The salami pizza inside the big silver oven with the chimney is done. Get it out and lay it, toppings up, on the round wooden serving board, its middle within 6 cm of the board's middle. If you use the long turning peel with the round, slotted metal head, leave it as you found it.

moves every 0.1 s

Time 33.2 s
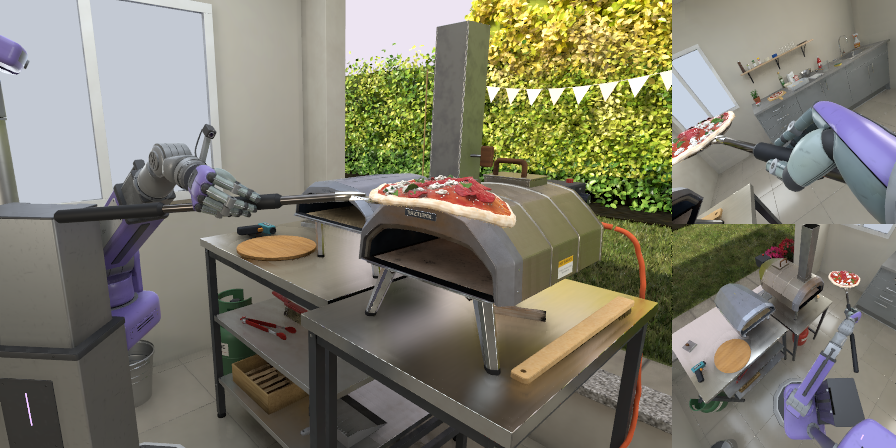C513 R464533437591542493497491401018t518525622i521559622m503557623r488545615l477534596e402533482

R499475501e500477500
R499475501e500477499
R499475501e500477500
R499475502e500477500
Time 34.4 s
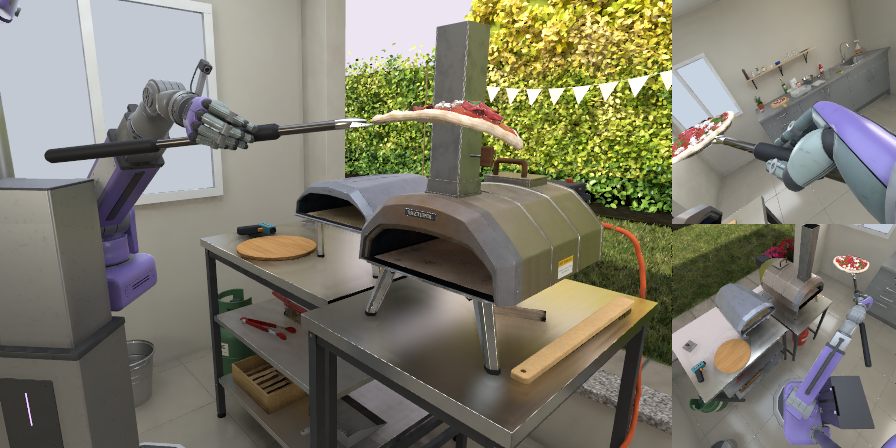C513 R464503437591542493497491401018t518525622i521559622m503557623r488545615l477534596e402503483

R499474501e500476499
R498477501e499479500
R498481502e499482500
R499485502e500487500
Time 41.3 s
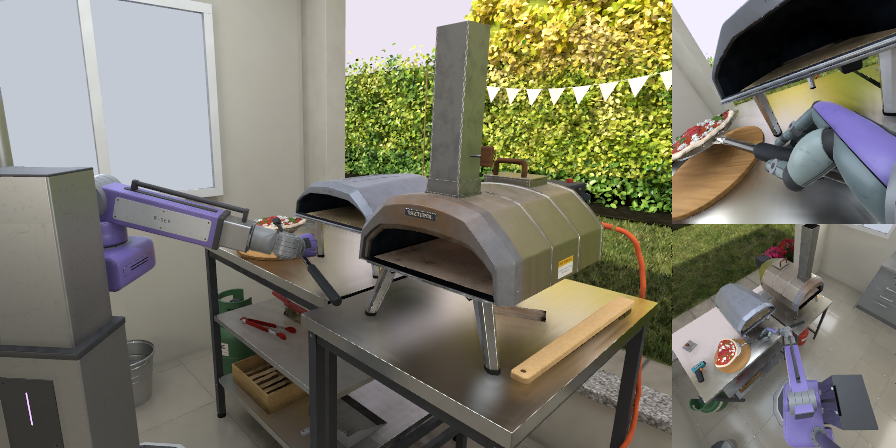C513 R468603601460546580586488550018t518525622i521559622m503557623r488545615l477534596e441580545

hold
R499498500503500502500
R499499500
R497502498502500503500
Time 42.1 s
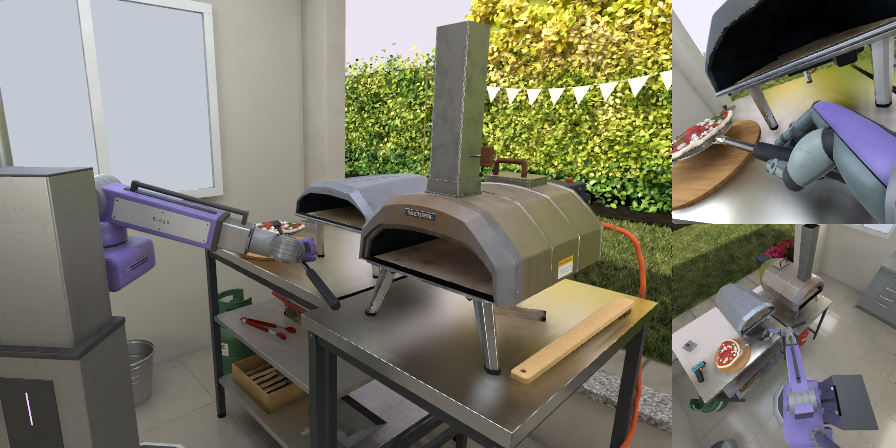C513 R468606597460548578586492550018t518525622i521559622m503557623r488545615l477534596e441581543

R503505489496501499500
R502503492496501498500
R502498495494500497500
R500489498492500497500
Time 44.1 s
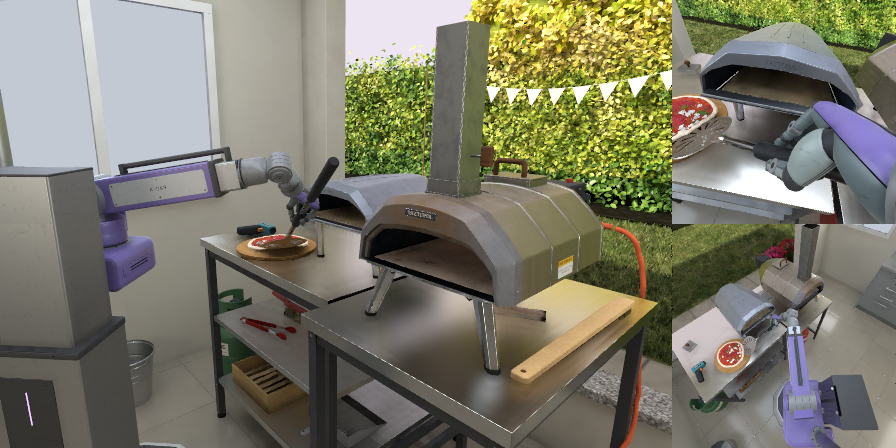C513 R473573574474587541587502550018t519525622i522560622m503557623r488545615l477534596e438534539

R511499466
R512498466
R512498467
R511500471501500501500
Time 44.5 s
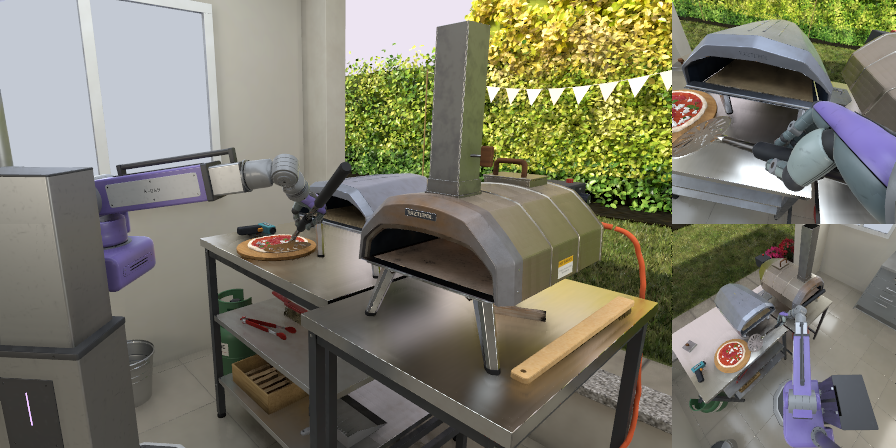C513 R478573561474587542587502550018t519526622i522560622m503557623r488545615l477534596e444534527

R510504476504500502500
R510513483507499503500
R510523489508497503500
R509528492509497504500
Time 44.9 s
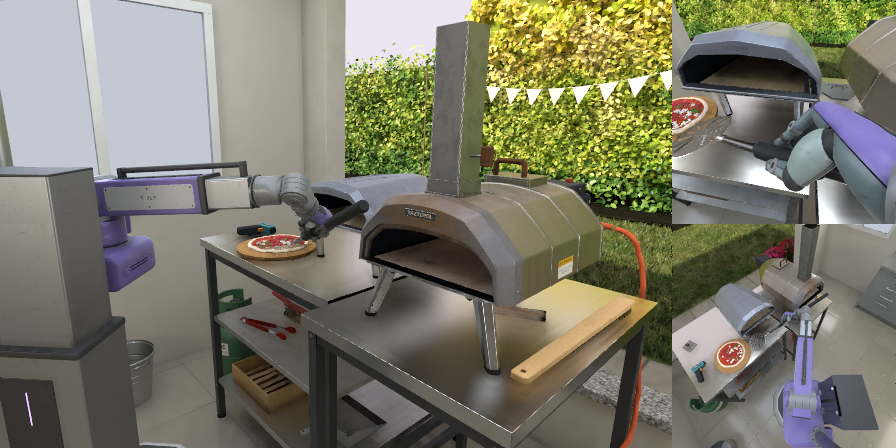C513 R483581553468579552585500552018t519526622i522560622m503557623r488545615l477534596e451542516

R509528494509497505500
R509529495509497505500
R508530496510498505500
R508530497510498505500
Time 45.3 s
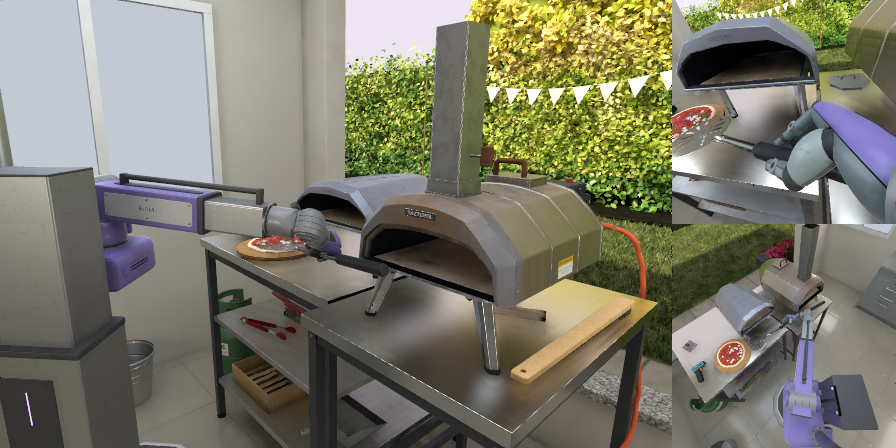C513 R487594551459566563583498556018t519526622i522560622m503557623r488545615l477534596e460559509

R508530497509497505500
R509530497509496505500
R510530497509496505500
R511527498507496505500
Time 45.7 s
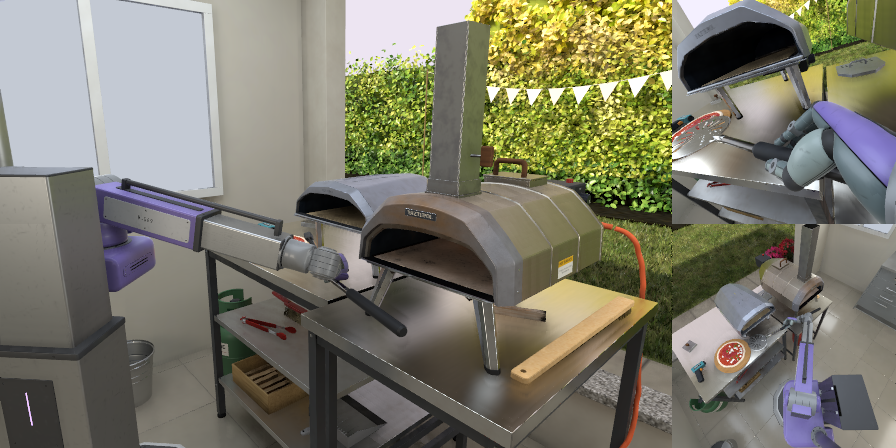C513 R491607550450551570580496560018t519526622i522560622m503557623r488545615l477534596e470578504

R510522499506496505500
R509516499504496503500
R507510500502497502500
R503504501
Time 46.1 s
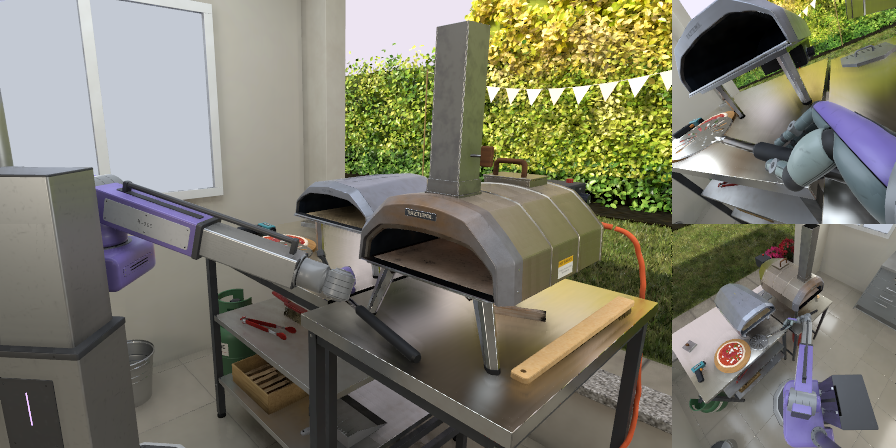C513 R495614549444544571577496564018t519526622i522560622m503557623r488545615l477534596e478590502

hold
hold
R499500501499500499500t500533486i499484495m501491496l503498498
R499500501498500498500t500512497i500494499m500497499r500499500l501499499
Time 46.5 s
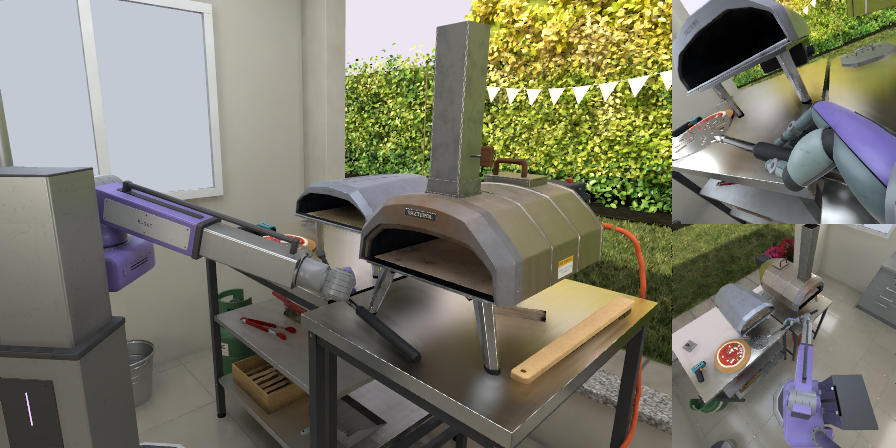C513 R494614549445545570577496564018t519525622i522559622m503557623r488545615l477534596e478590502

R499500501496501497500t500499500i500501500m500501500r500501500l500501500
R499500501493502495500l500501500
R499502502490502493500i499502500m500501500r500502500l500501500
R498503503488503491500t500501499m500502500l500500501
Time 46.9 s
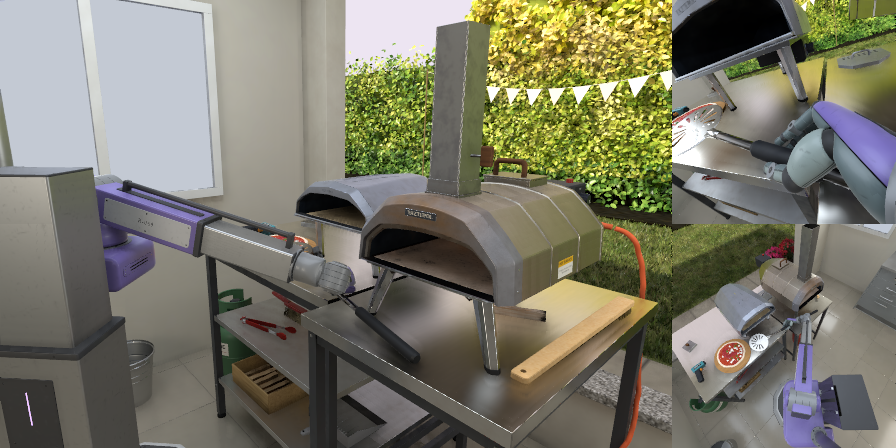C513 R495616550450556566578496562024t519521623i522562623m503558623r488546615l477536596e476586504

R499504503486503490500t499503499i500503500m500505500r499508502l500508505
R499504503485504489500t498504499m500505500r499509502l500511506
R498505504485504489500t498505499l499512506
R497505505485504489500m500502500l499509504
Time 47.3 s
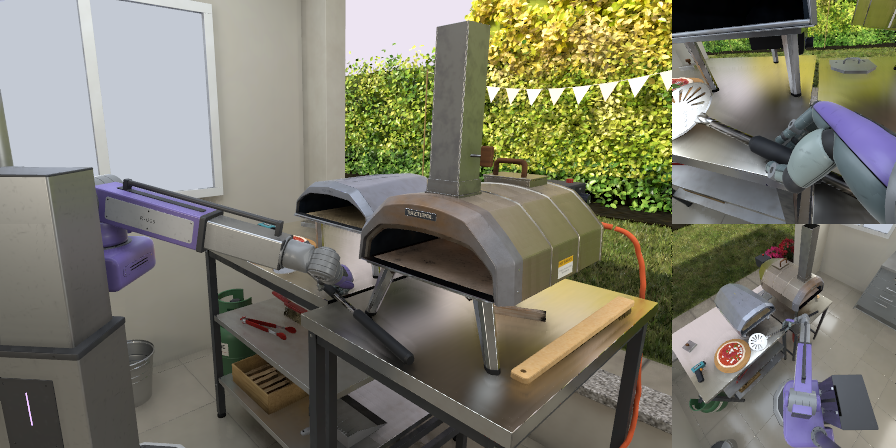C513 R495619551464576554581496559026t517523622i522565623m503563623r487555617l474550604e469580510

R498504504486504489500t497508500i499498500m501499500r500509503l496519505
R498503504486504489500t498513498i499495499m501497499r500505502l498513503
R498504505485504489500t499518495i499492498m501495498l499507501
R498505505486503489500t500517495i500492498l501498500
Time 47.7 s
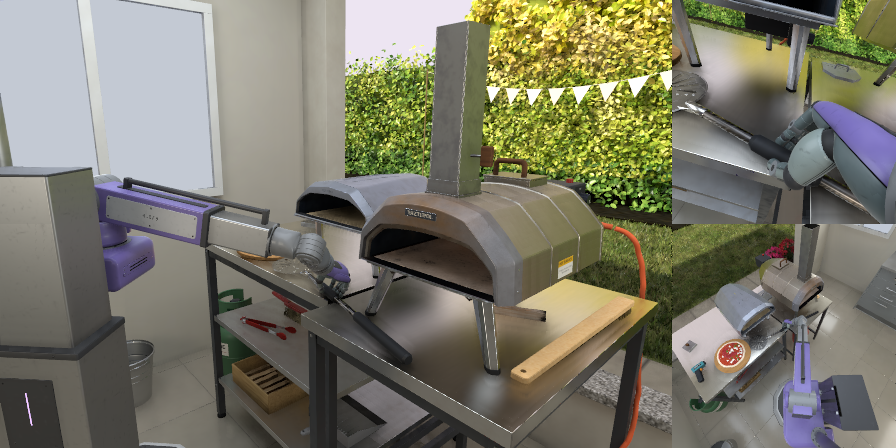C513 R495621551480590538584495555021t517528622i521564623m504563623r487561619l472563608e460575518

R496504502493502489500t499514496i500493499l501498500
R493503499500501489500t499514496i499490498m500494498r500499500
R494503499t499517495i499488497m500493498r501498499l500497500
R497503500500500498500t499515496i499489498r501497499
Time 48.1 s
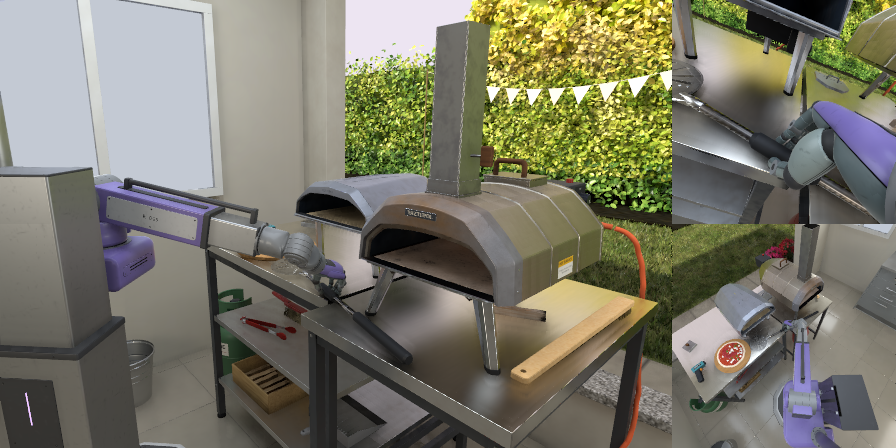C513 R494621551492593537583486554020t517529622i521565623m504564623r488562619l472560608e452575519

Rt499513496i500490498l500498500
Rt499512496i500491498
Rt499508498i500494499m500496499r500498500l500501500
Rt500503500i499498500m500499500r500499500l500501500
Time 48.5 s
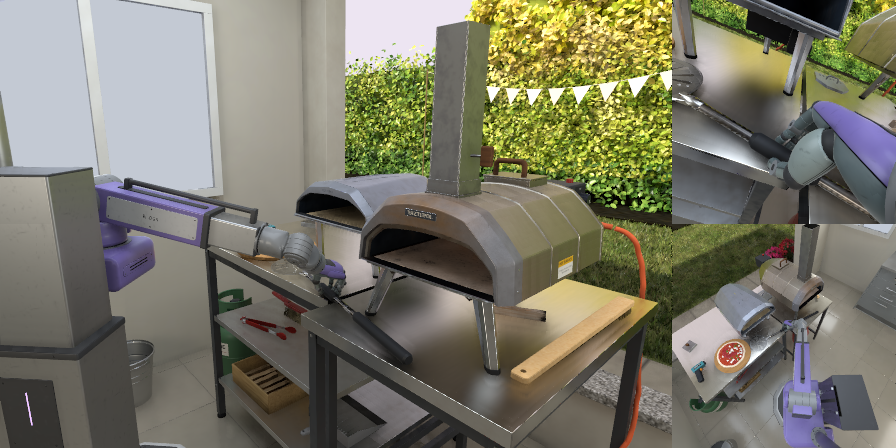C513 R494621551492593536583486554021t517528622i522564623m503564624r488562619l472560608e452575520

Rt500501500i499501500m500501500r500501500
Rt500500499
Rt500500499i500501500m500501500r500502500l500501500
Rt500499500m500501500l500501500
